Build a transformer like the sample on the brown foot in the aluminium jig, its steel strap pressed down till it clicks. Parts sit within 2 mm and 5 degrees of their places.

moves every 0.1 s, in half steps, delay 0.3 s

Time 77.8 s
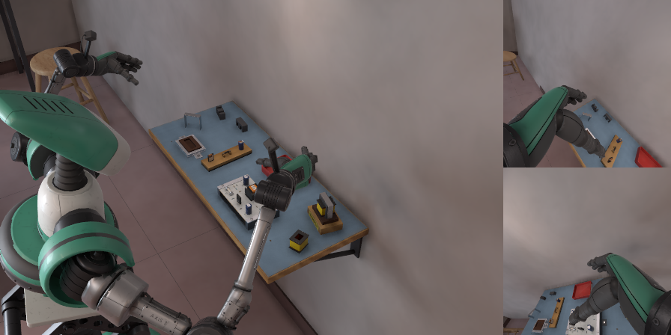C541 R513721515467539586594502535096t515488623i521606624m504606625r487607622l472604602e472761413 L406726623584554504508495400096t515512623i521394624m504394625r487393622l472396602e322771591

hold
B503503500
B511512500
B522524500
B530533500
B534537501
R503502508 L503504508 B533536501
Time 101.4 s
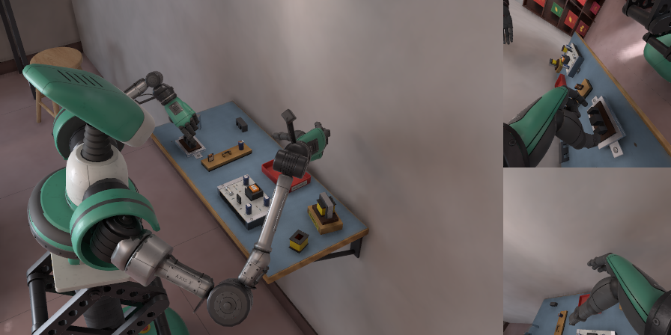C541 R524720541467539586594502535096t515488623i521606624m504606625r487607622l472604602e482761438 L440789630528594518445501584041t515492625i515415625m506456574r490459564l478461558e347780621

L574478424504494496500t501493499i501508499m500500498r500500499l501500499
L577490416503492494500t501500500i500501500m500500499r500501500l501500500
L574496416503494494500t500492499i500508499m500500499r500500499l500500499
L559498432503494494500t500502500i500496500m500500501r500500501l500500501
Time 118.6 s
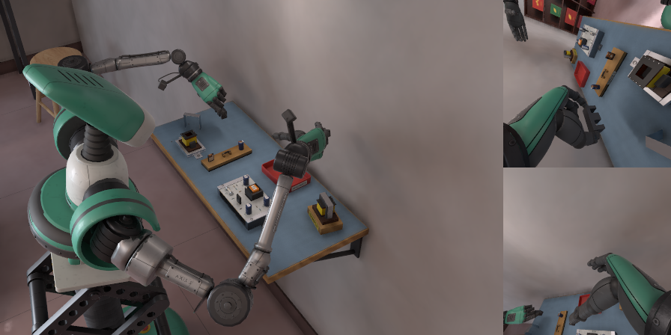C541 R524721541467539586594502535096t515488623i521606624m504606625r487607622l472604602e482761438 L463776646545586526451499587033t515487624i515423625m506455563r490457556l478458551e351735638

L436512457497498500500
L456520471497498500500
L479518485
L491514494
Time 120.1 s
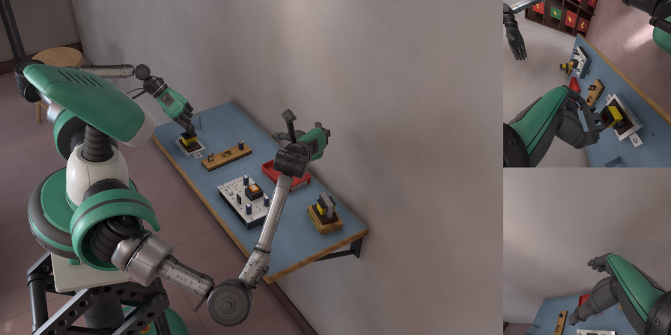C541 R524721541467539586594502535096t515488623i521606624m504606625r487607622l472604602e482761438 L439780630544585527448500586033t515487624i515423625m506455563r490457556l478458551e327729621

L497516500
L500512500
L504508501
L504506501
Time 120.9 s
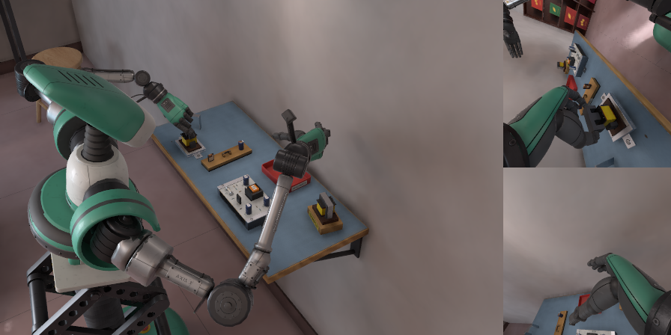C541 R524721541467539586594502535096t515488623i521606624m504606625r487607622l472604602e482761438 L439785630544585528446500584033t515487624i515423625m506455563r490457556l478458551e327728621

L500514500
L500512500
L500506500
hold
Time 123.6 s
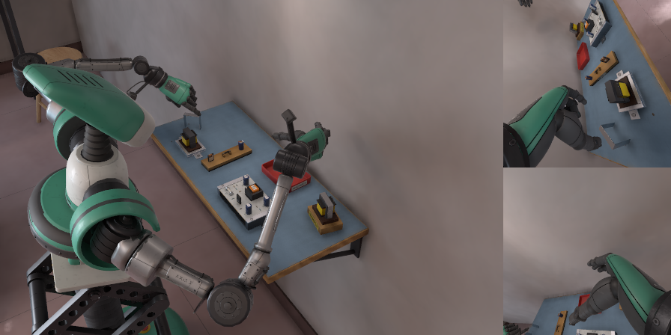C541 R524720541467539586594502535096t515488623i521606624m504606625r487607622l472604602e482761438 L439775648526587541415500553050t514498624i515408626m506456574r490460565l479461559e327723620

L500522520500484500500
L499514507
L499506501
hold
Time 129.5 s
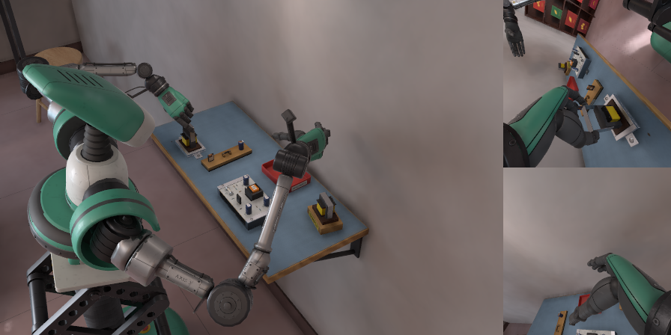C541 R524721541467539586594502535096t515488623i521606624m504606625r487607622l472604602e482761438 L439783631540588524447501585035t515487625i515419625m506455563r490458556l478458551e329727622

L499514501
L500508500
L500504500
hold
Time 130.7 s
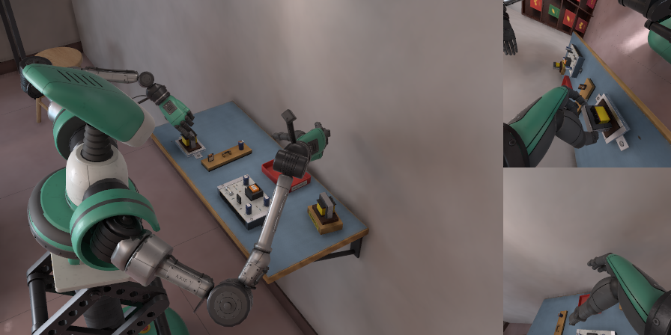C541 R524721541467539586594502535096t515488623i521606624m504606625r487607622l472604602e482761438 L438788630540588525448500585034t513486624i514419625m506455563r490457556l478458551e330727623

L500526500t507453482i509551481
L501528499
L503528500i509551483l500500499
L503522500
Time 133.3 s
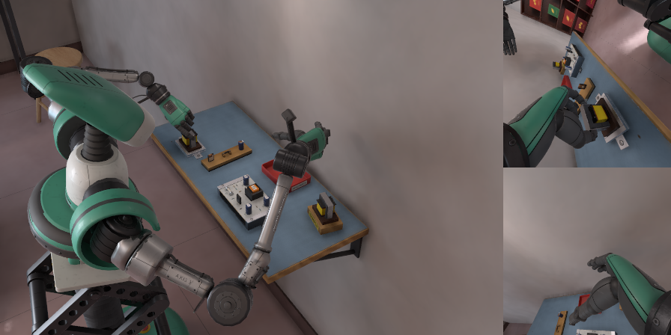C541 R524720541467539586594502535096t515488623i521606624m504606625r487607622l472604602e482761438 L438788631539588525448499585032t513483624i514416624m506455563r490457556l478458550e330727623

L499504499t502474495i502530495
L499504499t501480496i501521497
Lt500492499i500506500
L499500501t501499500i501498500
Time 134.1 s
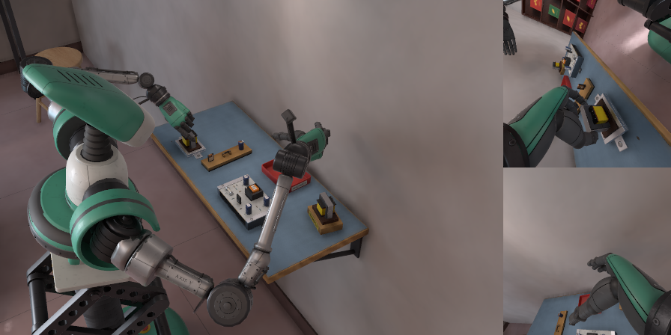C541 R524721541467539586594502535096t515488623i521606624m504606625r487607622l472604602e482761438 L438789631540588524448500585036t513487624i515416625m506455563r490457556l478458550e330727623

Lt501510499i500493500m500501506l501503503
Lt502507500i500496500m500502507r500502506l500501504
Lm500501507r500501504l501501503
L500494500t501505500i500495500m500500506l501500505
L500486500t501505500r500500502
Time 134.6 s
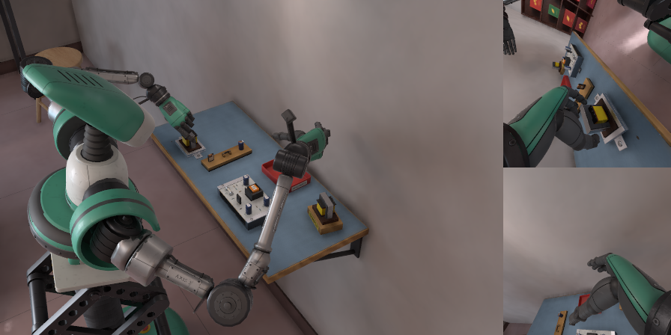C541 R524721541467539586594502535096t515488623i521606624m504606625r487607622l472604602e482761438 L438790631540588525448500585047t513494624i515409625m506456566r490458558l478460552e330727623

L499470499i500498500l500500504
L497456497r500500502l500500502
L490440493r500500502
L482428490499500499500r500500502
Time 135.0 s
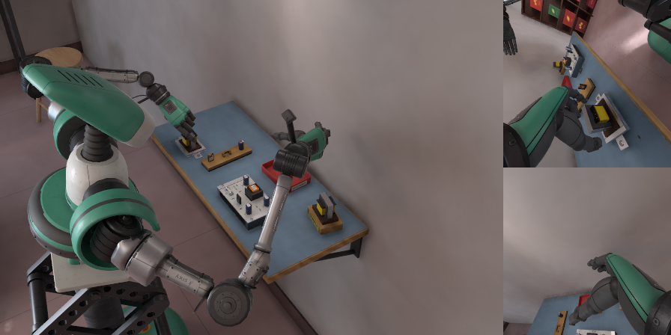C541 R524721541467539586594502535096t515488623i521606624m504606625r487607622l472604602e482761438 L438787631539589525448500585055t515500624i515405625m506457574r490459562l479461558e329727623

L470424485r500500502
L463426478
L455438472
L450452471
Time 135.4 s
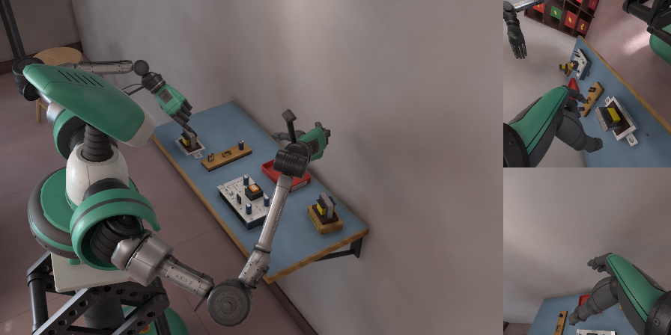C541 R524721541467539586594502535096t515488623i521606624m504606625r487607622l472604602e482761438 L435773629540588525448500585054t515500624i515406625m506457574r490459565l478461559e325726618

L456468476
L469482483
L484492490
hold
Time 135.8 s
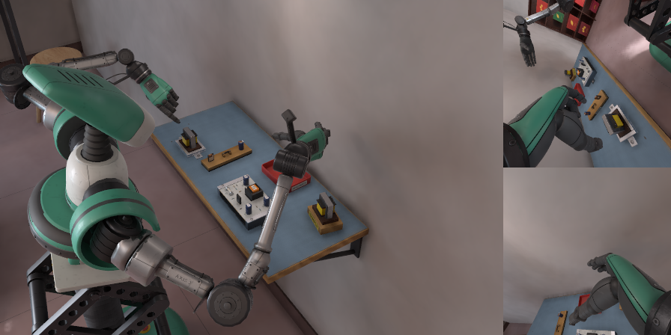C541 R524721541467539586594502535096t515488623i521606624m504606625r487607622l472604602e482761438 L426764624540588525448500585054t515500624i515406625m506457574r490459565l479461559e319727610

hold
hold
hold
hold
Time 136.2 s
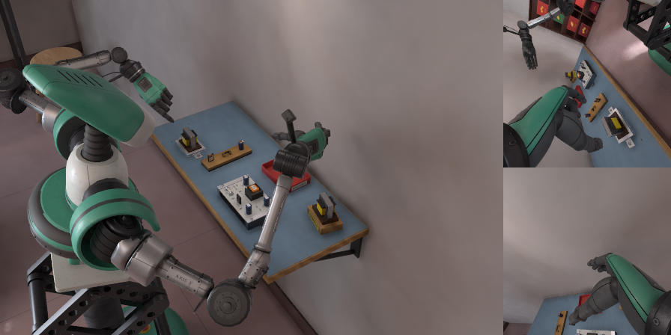C541 R524721541467539586594502535096t515488623i521606624m504606625r487607622l472604602e482761438 L423762622540588525448500585054t515500624i515406625m506457574r490459565l479461559e316728606

hold
hold
hold
hold
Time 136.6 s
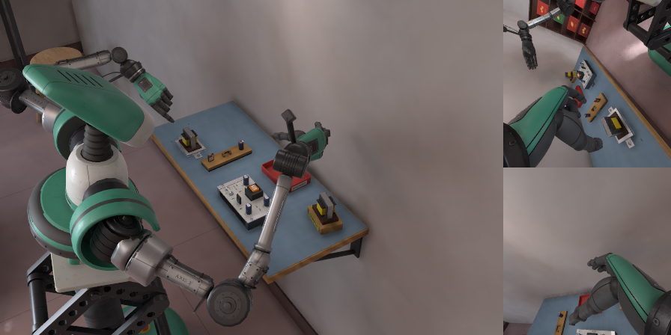C541 R524721541467539586594502535096t515488623i521606624m504606625r487607622l472604602e482761438 L423762622540588524448500585054t515500624i515406625m506457574r490459565l479461559e316728606

hold
hold
hold
hold
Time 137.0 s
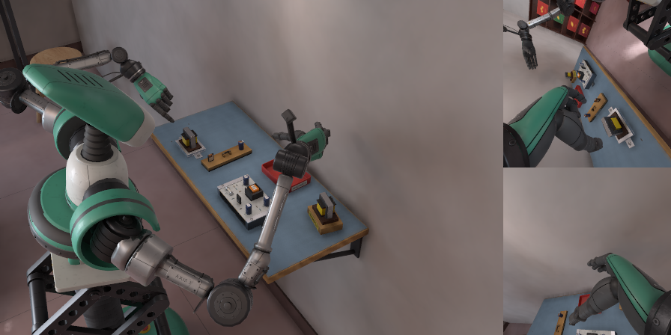C541 R524721541467539586594502535096t515488623i521606624m504606625r487607622l472604602e482761438 L423762622540588524448500585054t515500624i515406625m506457574r490459565l479461559e316728606

done
